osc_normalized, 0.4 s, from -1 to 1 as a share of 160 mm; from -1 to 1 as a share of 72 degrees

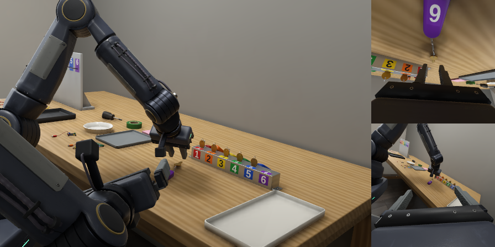R 450 -47 151, -8 99 -7, 90 10 43, 110. L 444 435 40, 11 65 -75, -99 16 0, 30. Camera 626 -637 405, -15 96 -24, 98 17 6

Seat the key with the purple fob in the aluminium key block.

[0.000, 0.000, 0.000, 0.000, 0.000, 0.000, -1.00, -0.002, -0.006, -0.021, 0.000, 0.001, 0.003, 0.45]
